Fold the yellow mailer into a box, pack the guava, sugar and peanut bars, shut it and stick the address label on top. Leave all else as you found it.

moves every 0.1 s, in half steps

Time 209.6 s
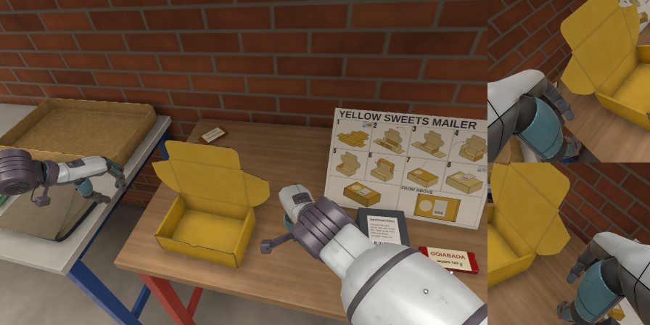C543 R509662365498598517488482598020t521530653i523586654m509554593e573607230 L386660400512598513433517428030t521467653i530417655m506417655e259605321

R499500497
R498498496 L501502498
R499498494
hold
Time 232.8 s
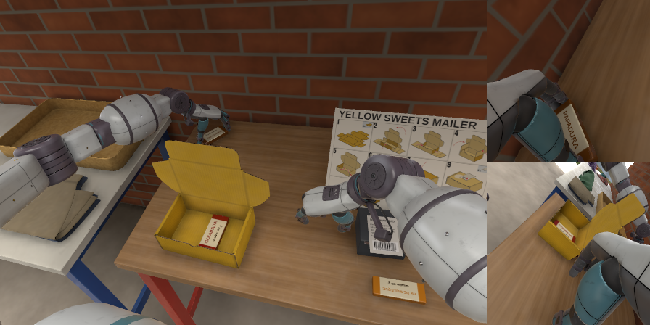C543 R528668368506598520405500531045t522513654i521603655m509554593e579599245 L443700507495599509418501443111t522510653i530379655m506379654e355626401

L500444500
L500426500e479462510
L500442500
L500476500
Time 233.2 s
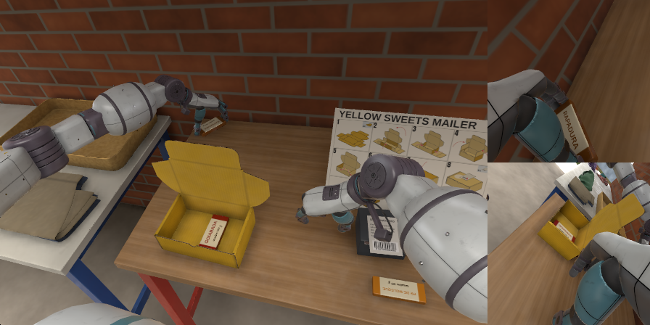C543 R528667368506598520405500531045t522513654i521603655m509554593e579599245 L443688507495599510418502442111t522510653i530379655m506379654e351620403

hold
L502500501
L496496495
L476486463
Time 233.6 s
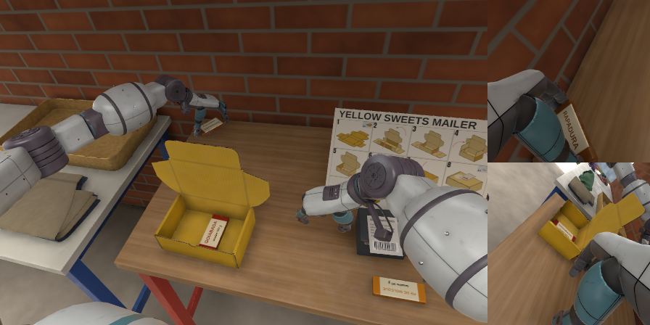C543 R528668368506598520405499531045t522513654i521603655m509554593e579599245 L443688506495599510418501443111t522510653i530379655m506379654e350620403

L453476429
L435472408e364490479
L434472403e371486471
L436474404e381486466
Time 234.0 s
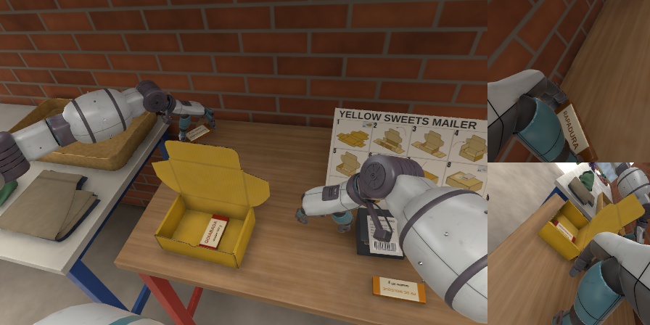C543 R528667368506598520405499531045t522513654i521603655m509554593e579599245 L431683488495599511418502442111t522510653i530379655m506379654e326618399

L440474404e391486463
L439476403e397486460
L438476405e401482458
L435474406e406480454
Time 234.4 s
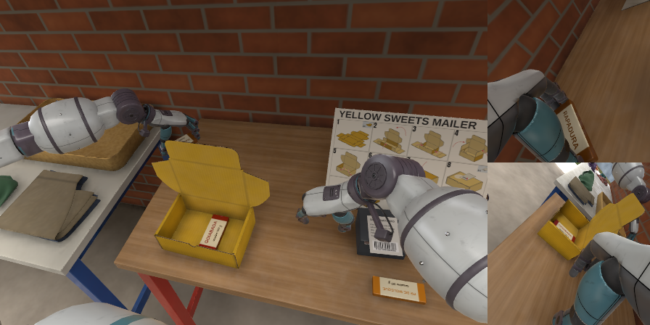C543 R528668368506598520405499531045t522513654i521603655m509554593e579599245 L420678471495599511418502442111t522510653i530379655m506379654e304615390

L436476404e410480451
L438472405e415478447
L439476403e417478444
L438474405497502501500e421474442
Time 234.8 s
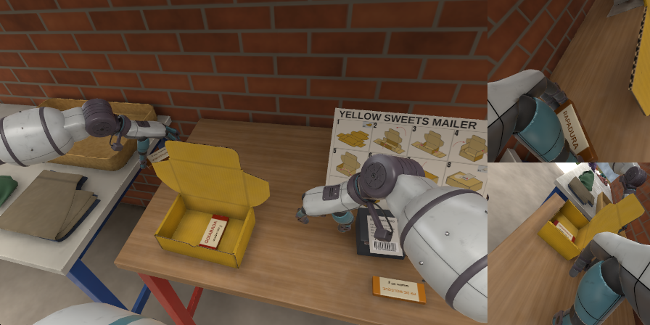C543 R528667368506598520405499531045t522513654i521603655m509554593e579599245 L407673451495599511418503443111t522510653i530379655m506379654e286611380

L438476405497506501500e422470440
L438474405497516501500e424468434
L438474405497524501500e426462431
L439474403497528501500
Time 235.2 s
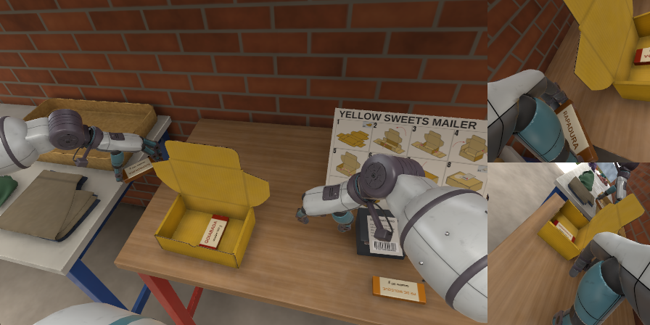C543 R528667368506598520405499531045t522513654i521603655m509554593e579599245 L394668432496599511413502451111t522510653i530379655m506379654e270605366

L445478400497530501500
L471480398497530501500
L501486396496530500500
L545498412496530500500
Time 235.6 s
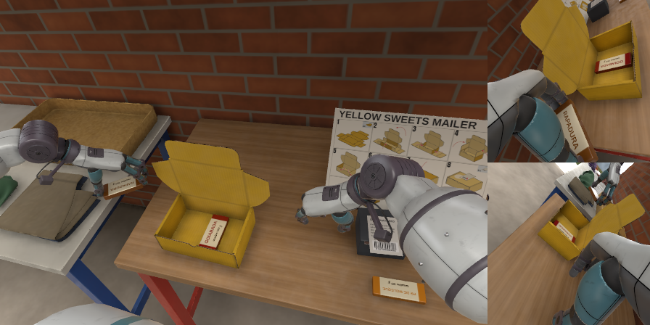C543 R528667367506598520405499531045t522513654i521603655m509554593e579599245 L389664409499599512404502472111t522510653i530379655m506379654e260599354

L580506435497530501500e538520548
L605514456497530501500e564532577
L612514467497530501500t501476504i499517502m500507501e576538585
L612516470498530499500e584542583
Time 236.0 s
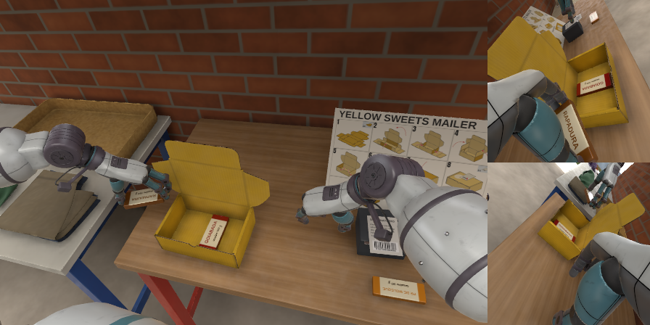C543 R528668368506598520405500531045t522513654i521603655m509554593e579599245 L409667400500599510400501493111t522510653i530379655m506379655e270605367

L612516470500530500500e591542580
L611516472500528500500e594536575
L609518471500528500500e598532570
L608522472501530498500
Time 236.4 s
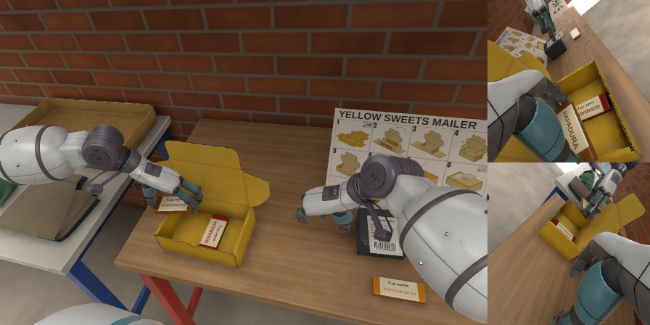C543 R528668368506598520405500531045t522513654i521603655m509554593e579599245 L432671393502599510401501514111t522510653i529379655m506379655e290613382

L606530473499530497500
L595550475498526499500
L576568478500520500500
L546576487501512498500e548540510
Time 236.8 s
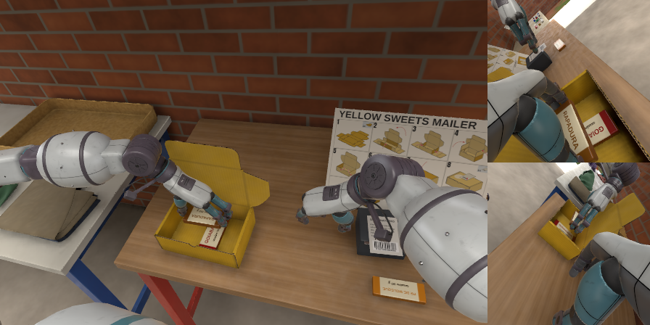C543 R528668368506598520405500531045t522513654i521603655m509554593e579599245 L450682389504599509405501531111t522510653i529379655m506379655e310622391

L518576495e518532498
L500564500
L498550499
L500528500
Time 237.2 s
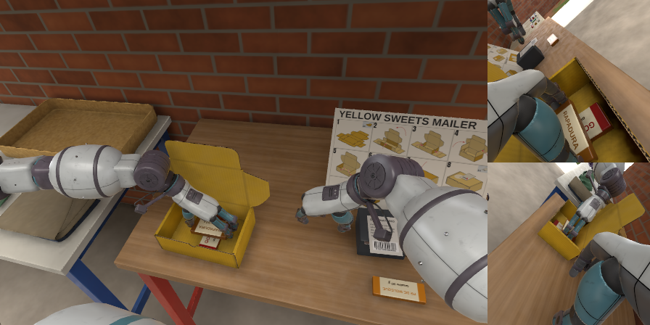C543 R528667368506598520405500531045t522513654i521603655m509554593e579599245 L451695388505599509405502531111t522510653i529379655m506379655e313628391

L503514499t500482504i499513502m500505501
Lt500494502i500504501m500502500
Lt500499500i500499500m500499500
Lt500499500
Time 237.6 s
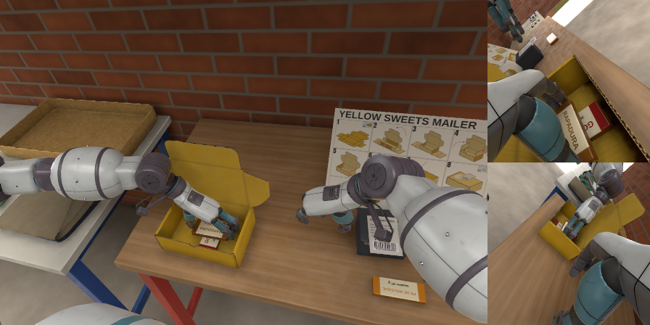C543 R528668368506598520405500531045t522513654i521603655m509554593e579599245 L452696388505599509405502531114t522512652i529377655m506378655e313629390

Lt501500500i500499500m500499500
Lt500501500m500499500
L500500500t500502499i500499500m500497500
Lt500506497i500493498m500492499
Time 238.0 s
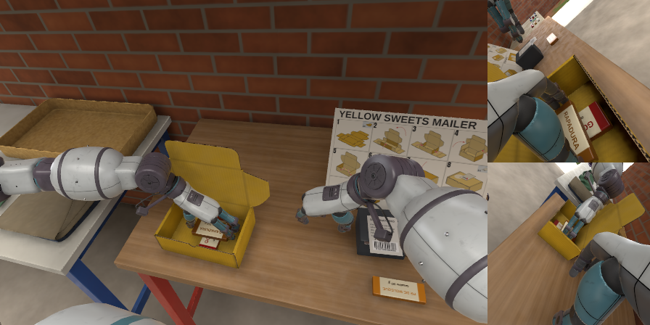C543 R528668368506598520405500531045t522513654i521603655m509554593e579599245 L452695388505599509405502531119t522514651i529375654m506375655e313629390

Lt500505498i500493498m500492499
Lt500502500m500494499
Lt500499501
Lt500498501
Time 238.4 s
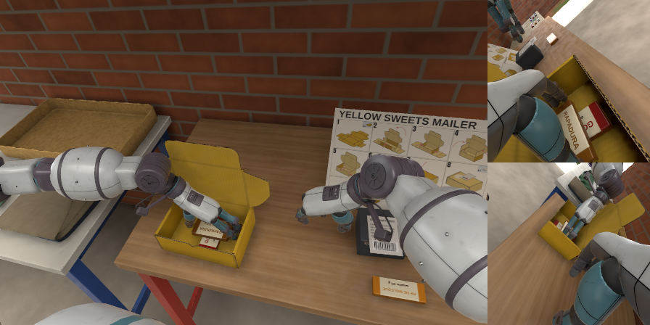C543 R528668368506598520405500531045t522513654i521603655m509554593e579599245 L452696388505599509405502531119t522517651i530369653m506368654e313629390

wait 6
L497500501
hold
hold
hold
Rt500498500i500503499
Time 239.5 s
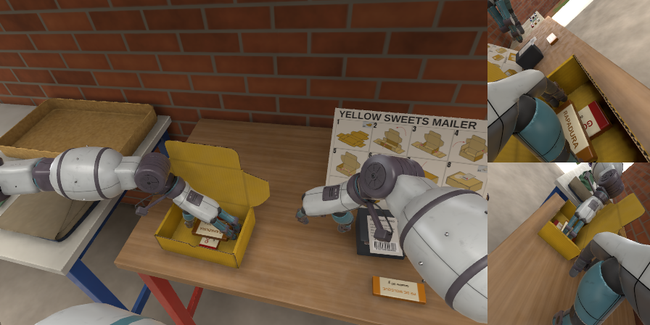C543 R528668368506598520405500531045t522513654i521603655m509554593e579599245 L451696388505599509405502531119t522516651i530369653m506368654e313629390

Rt499485500i501519496m499503512
Rt499465494i504537488m497532539
Rt500453482i507544481m497573542
Rt501461478i507536480m498594522
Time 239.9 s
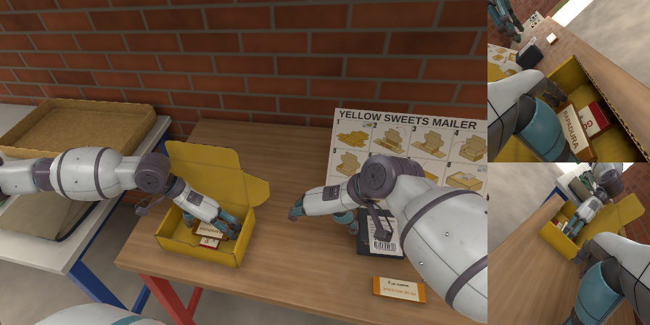C543 R528668368506598520405500531115t521478648i525639644m506587634e579599245 L451696388505599509405502531119t522516651i530369653m506368654e313629390

Rt499478483m500571499
Rt500492491i502509494
Rm500512494
Rt500499498
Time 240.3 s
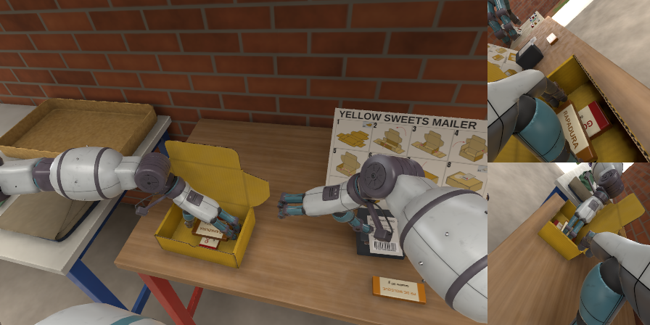C543 R528668368506598520405500531119t521456631i530660630m506659633e579599245 L451696388505599509405502531119t522516651i530369653m506368654e313629390

R514502490t500504503i500496503m500496504 L500478500
R538506470497498501500t500505504i500494505m500495505 L502434501
R558508454496498502500t501507508i500492508m500493507 L499400502
R564508449494496501500t500504505i500496504m500495504 L490390501e489444514
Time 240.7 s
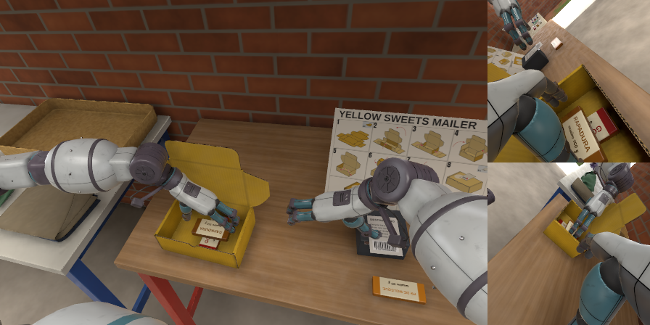C543 R534669363505598519405499530119t521462635i530654636m505655637e578597240 L451684389505599510405502531119t522516651i530369653m506368654e312624392

R563510450494496501500t500503504i500495504m500495504 L466406504
R562510452493496503500t500503502i500495504m500495504 L435430513
R561512454493498503500t500507504m500496504 L410460518497492501500
R563510455493498503500t500506504i500496504m500495504 L397478519496478502500
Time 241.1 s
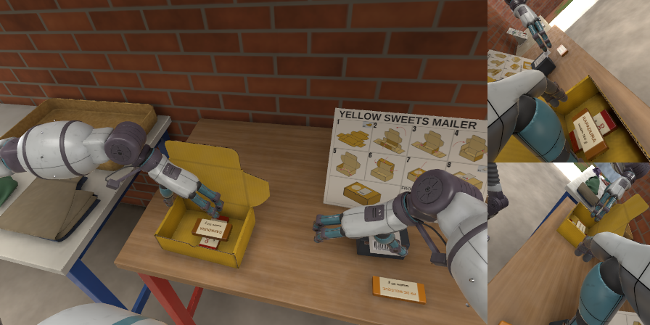C543 R547671352503599515404498527119t521467640i530648641m506648643e577592232 L440669391505599510405502530119t522516651i530369653m506368654e300615389

R564516456492496502500t500505503i500495504m500495504 L395490518494468501500e399470439
R566520457t500505503i500495504m500495504 L397494519494464501500e402466434
R567528462493496500500t500506503i500494504m500495503 L399496523494464501500e407468430
R566534469492496502500t500505503i500494504m500495503 L398496525494464501500e414470427
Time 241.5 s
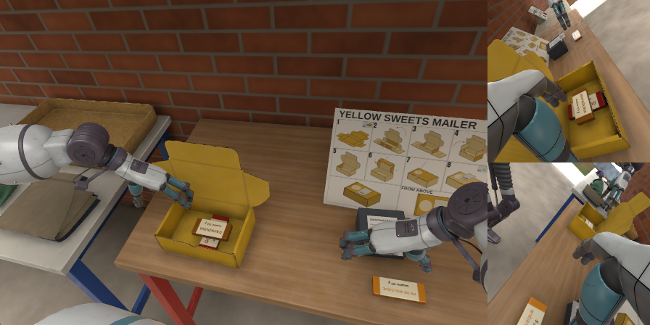C543 R561675343501599512403498525119t521475645i530642646m506642647e576590228 L419667395503600507400502506119t522516651i530369653m506368654e280609375

R562538478t500501501i500497501m500498501 L399496528494464501500e419468426
R554538483t500504501i500493503m500496502 L399494530494462501500e427468424
R539528487t500498499i500499501m500499501 L399492530494462501500e433466423
R519514493t501500500i500502499 L399492530494464501500e439462425
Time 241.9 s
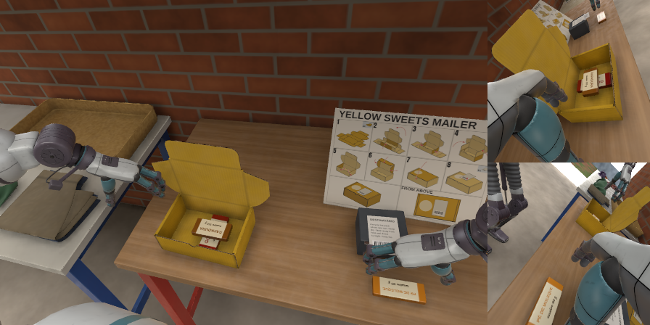C543 R572682339500600509403497524119t521478647i529636649m506638650e577592229 L398666401501600504402502479119t522516651i530369653m506368654e264602360

Rt500505502i500498501m500498501 L399496530494464501500e445462426
R500500500t500500501i501500500m500501500 L401494531496464502500
Rt500502500i500499500m500499500 L423496524496472502500
Rt500498499i500502499m500501499 L459498512499486502500
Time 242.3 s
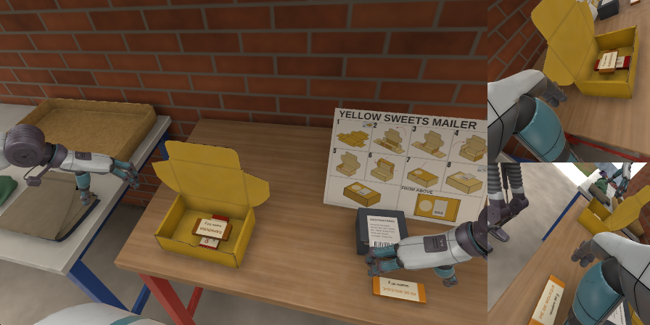C543 R572682339500600509403498524119t521479648i530637649m506638650e577592229 L379665406500600500410500457119t522516651i530369653m506368654e254595345

Ri500501500m500501500
Rm500501500
L503500499500500500500
hold
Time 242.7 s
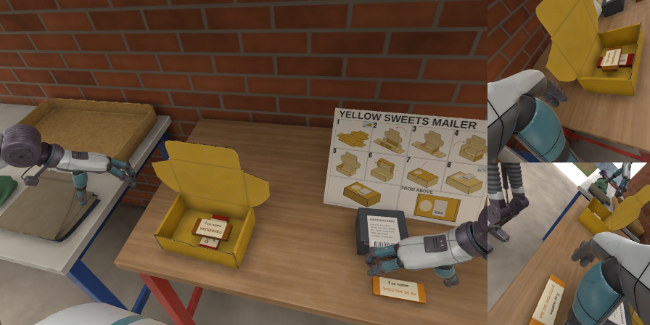C543 R572682339500600509403498524119t521478647i530638649m506639650e577592229 L378665407500600500411500455119t522516651i530369653m506368654e254595344

hold
R494534501t500501501 L500500500
R491568503t500503501i500497501m500498500
R491582503t500501501i500499501m500498501
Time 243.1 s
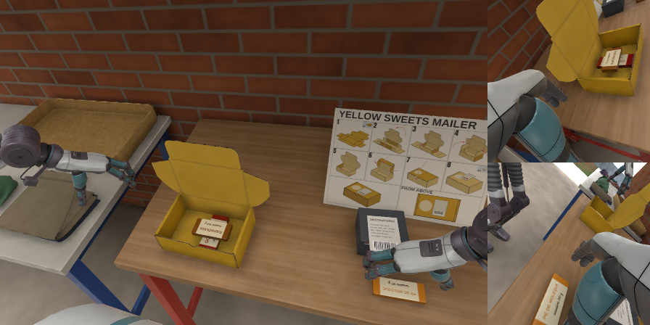C543 R571689339500600509403498524119t521479648i530637649m506638650e577594231 L377665406500600500411500455119t522516651i530369653m506368654e253595344

R498568503t500502500i500499500m500499500
R500554500t500507502i500496501m500498500
R499542497t500499500i500499500m500501500
R498524499t500503501i500497501m500499500
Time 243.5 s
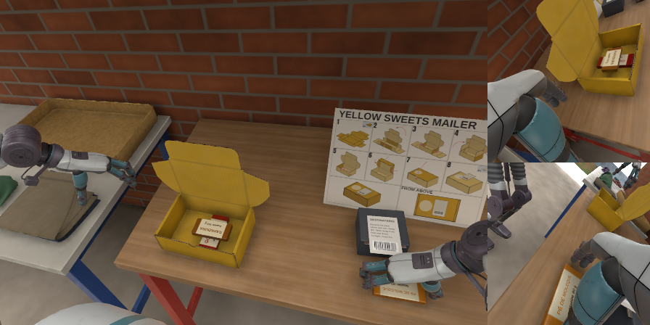C543 R571701339500600509403498524119t521484649i530634650m506636650e577598234 L378665407500600500411500455119t522516651i530369653m506368654e254595344

Rt500508502i500495502m500497501
Rt500511503i500493503m500496501
Rt500495499i500505498m500502500
Rt500490498i500504500m500500502
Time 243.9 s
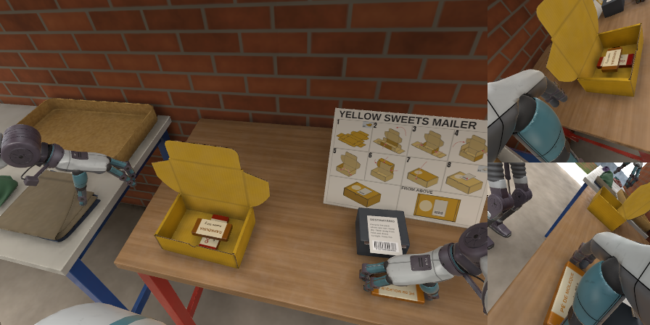C543 R570702339500600509403498524119t521489651i530630652m506634651e577599235 L378665407500600500411500455119t522516651i530369653m506368654e254595344

Ri500506498m500498503
Ri500503499m500496503
Rm500494502
Rt500506502i500496502m500498500
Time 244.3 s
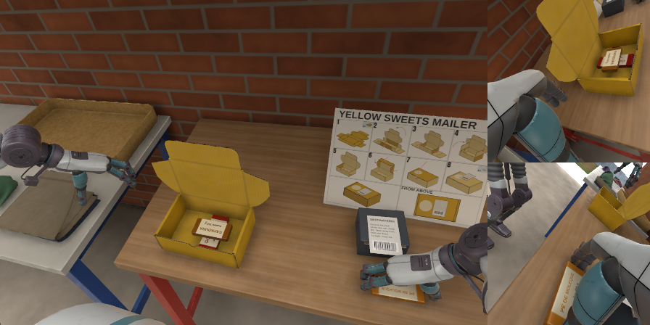C543 R570702339500600509403498524119t521480649i530637650m506631654e577599235 L378665406500600500411500455119t522516651i530369653m506368654e254595344

Rt500515504i500489504m500496500
Rt500503502i500496502m500498500
Rt500500501i500497502
Rt500493497
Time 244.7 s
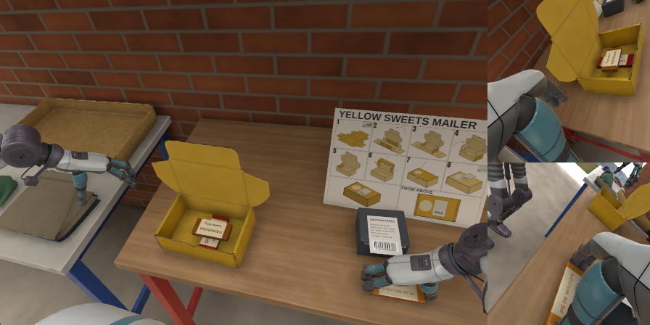C543 R570702339500600509403498524119t521486652i530631653m506628654e577599235 L378665406500600500411500455119t522516651i530369653m506368654e254595344

Rt500503501i500499501m500498501
Rt500512504i500494502m500495501
Rt500521505i500489503m500492501
Rt500520504i500489502m500492500
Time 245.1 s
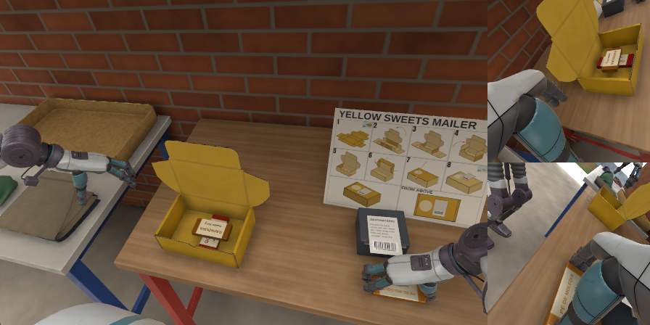C543 R570702339500600509403498524118t521489653i530627654m506626655e577598235 L378665406500600500411500455119t522516651i530369653m506368654e254595344

Rt500517504i500490503m500491500
Rt500513503i500493502m500492500
Rt501510502i500495501m500494500
Ri500495501
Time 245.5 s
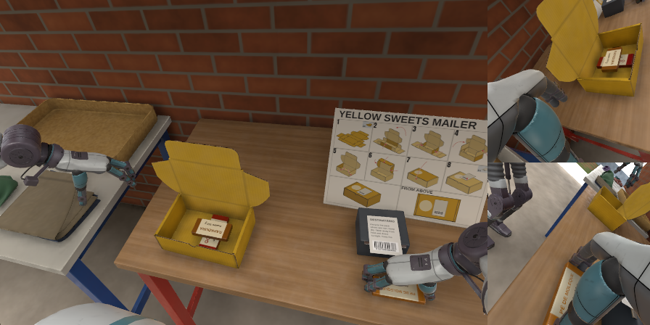C543 R570702339501600509403498524117t521488653i530626655m506625654e577598235 L378665406500600500411500455119t522516651i530369653m506368654e254595344

Rt500517503i500492502m500492500
Rt500522504i500489503m500490500
Rt500523505i499487504
Rt500525505i499486504m500489501
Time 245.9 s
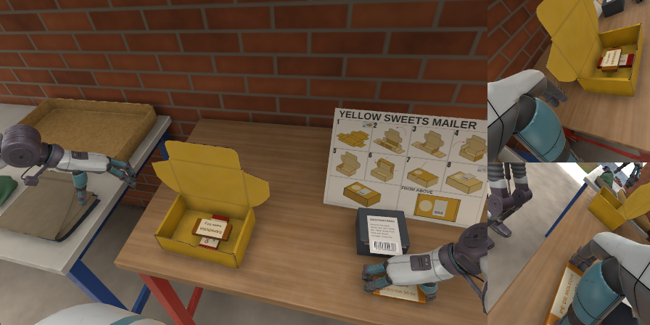C543 R570702339500600509403498524116t522489653i530626655m506625654e577598235 L378665406500600500411500455119t522516651i530369653m506368654e254595344

hold
Ri500486503
R502500501
R502490501
R500476500
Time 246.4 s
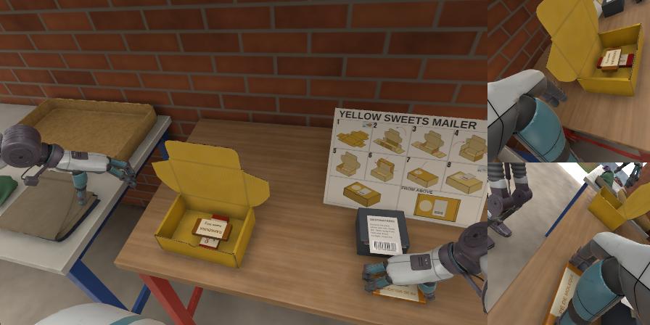C543 R570701339501600509403498524116t522489652i530626655m506625654e577598234 L378665406500600500411500455119t522516651i530369653m506368654e254595344

R500446500
R500426500
R501442498
R498478499
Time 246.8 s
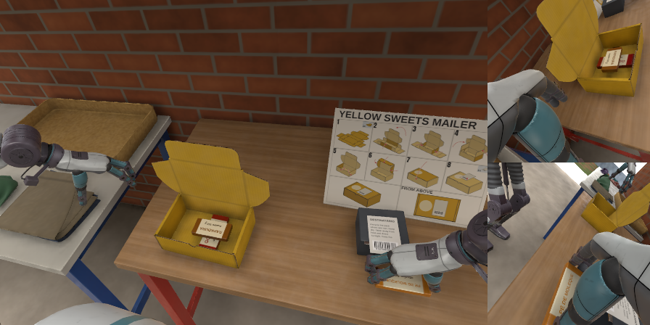C543 R570689339501600509403498524116t522489652i530626655m506625654e577594231 L378665406500600500411500455119t522516651i530369653m506368654e254595344

hold
hold
hold
R491456499
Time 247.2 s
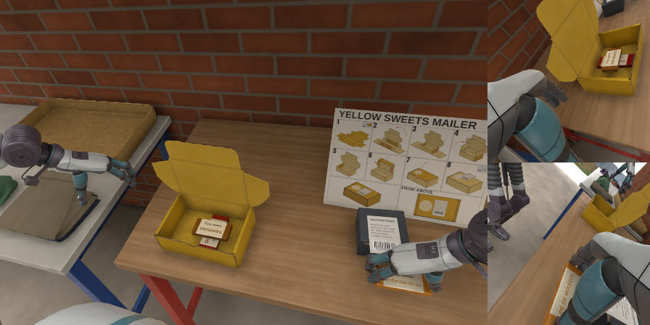C543 R571690339500600509403498524116t522489652i530626655m506625654e577594231 L378665407500600500411500455119t522516651i530369653m506368654e254595344

R478416500
R452412512
R423442524
R405470534499502502500
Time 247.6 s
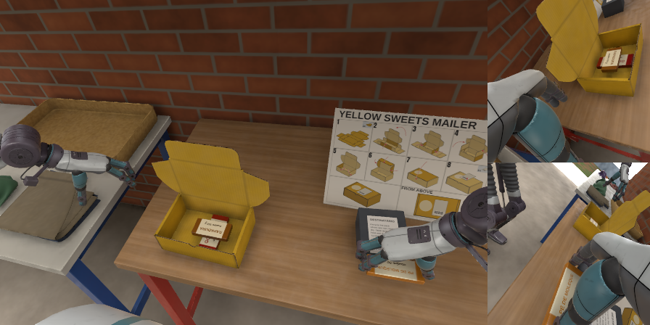C543 R561675341501600509403498524116t522489652i530626655m506625654e577590228 L378665406500600500411500455119t522516651i530369653m506368654e254595344

R398484539
R396492540502502501500
R394492539502502501500
R395490537502502501500e506516535
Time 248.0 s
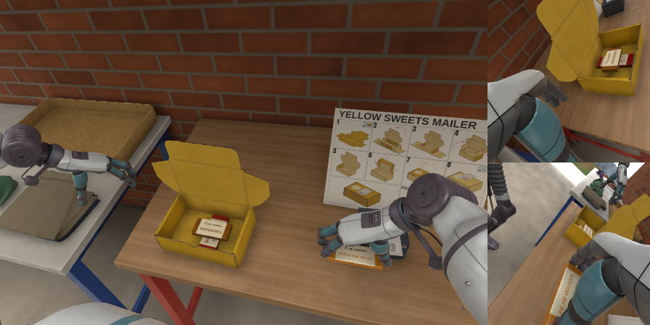C543 R541672349501600509403499526116t522489652i530626655m506625654e577594233 L378665407500600500411500455119t522516651i530369653m506368654e254595344

R395492537502502501500
R396490540
R394496539501502503500
R396494540t499525505i500487503m500489501
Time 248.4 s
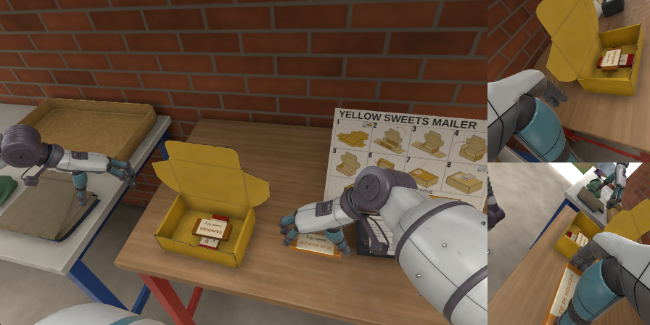C543 R519671357501600509404499527116t522489652i530626655m506625654e578600244 L378665406500600500411500455119t522516651i530369653m506368654e254595344

R397496541502504501500e501530565
R397498541e498530573
R397498541502502501500e495534578
R396498543503502502500e490538582
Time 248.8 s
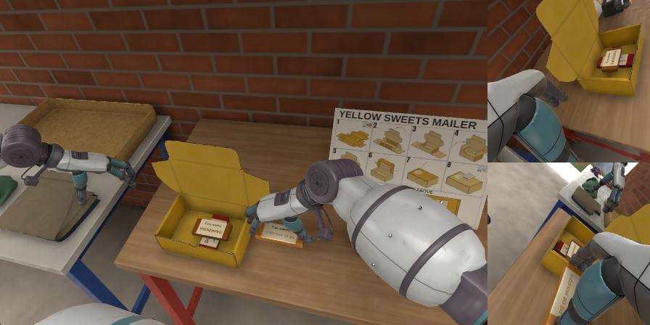C543 R498671366502600509404499529116t521489652i530626655m506625655e578607259 L378665406500600500411500455119t522516651i530369653m506368654e254595344

R398498544e486534588
R396500543502502501500
R397500541
R398502544
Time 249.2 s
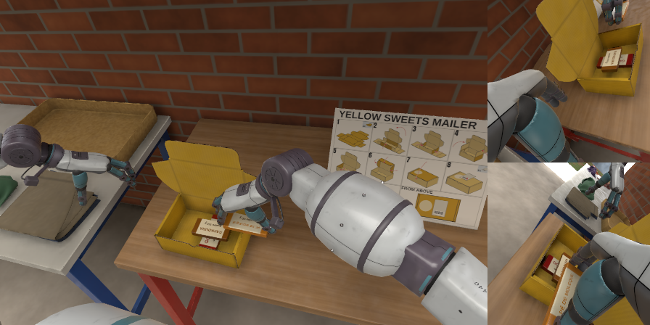C543 R477671375502600510405498531116t521489652i530626655m506625655e574614278 L378665406500600500411500455119t522516651i530369653m506368654e254595344

R400506547
R403512551e459534600
R408520550e456532593
R425544542e459538571
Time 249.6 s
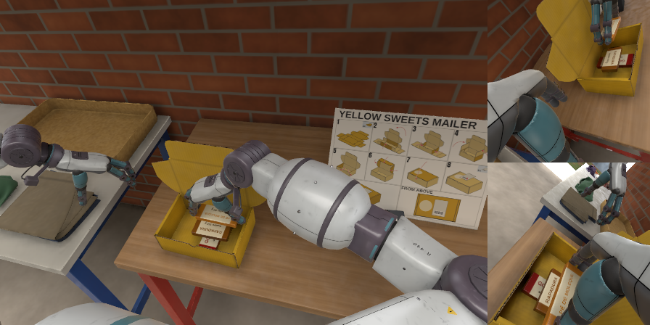C543 R457673385502600510405499531116t521489652i530626655m506625655e566621299 L378665407500600500411500455119t522516651i530369653m506368654e254595344

R447568530e465544544
R475574517e477540516
R493566507e487532499
R502554501e495524490
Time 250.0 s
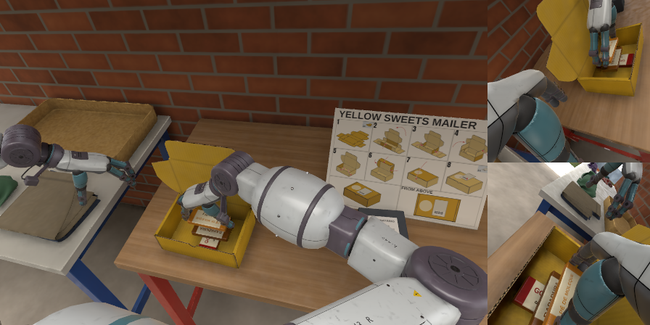C543 R449686389502600510405498531116t521489652i530626655m506625655e560629305 L378665407500600500411500455119t522516651i530369653m506368654e254595344

R501540498e497516491
R501524498
hold
R502500501
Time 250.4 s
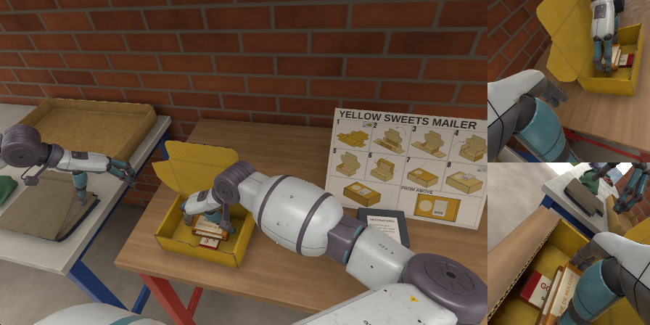C543 R450692389501599510405498531116t521489652i530626655m506625655e560632304 L378665407500600500411500455119t522516651i530369653m506368654e254595344

hold
hold
Rt500518504i500490502m500491500
Rt500506502i500497501m500497500
Rt500499500i500501500m500501500
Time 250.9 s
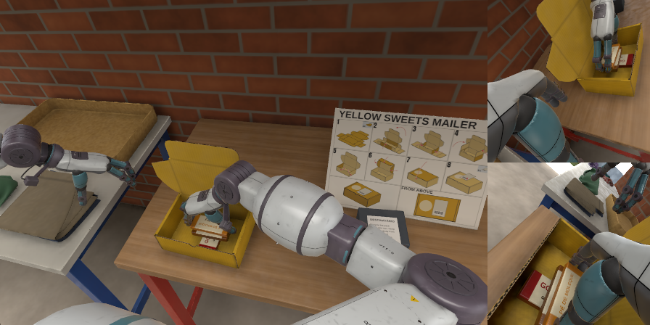C543 R450692389501599510405498531118t521488652i530627654m506626654e560632304 L378665407500600500411500455119t522516651i530369653m506368654e254595344

hold
Rm500501500
Rt500500499i500501500m500501500
Rt500498499i500503499m500503500
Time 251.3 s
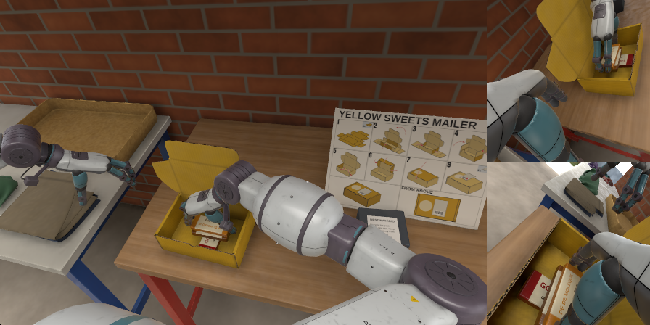C543 R450692389501599510405498531119t521487652i530628654m506627655e560632304 L378665406500600500411500455119t522516651i530369653m506368654e254595344

Rt500494497i500511495m500507498
Rt500494497i500507496m500507497
Rt500496498i500505497
Ri500505497m500502499
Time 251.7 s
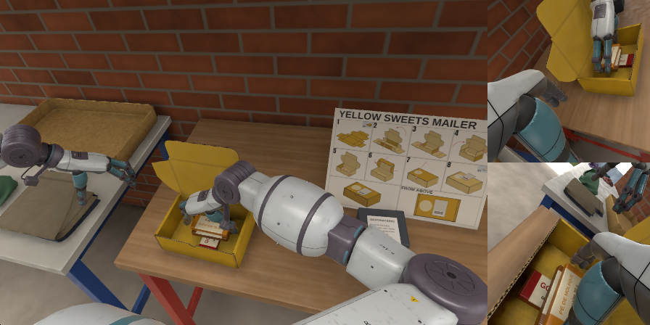C543 R450692389501599510405498531119t521481649i529632653m506635652e560632304 L378665406500600500411500455119t522516651i530369653m506368654e254595344

hold
hold
Rt500501500
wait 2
Lm500501500
Li498500500m500521499
Lt500499500i495501500m500554485
Li493502500m502568457
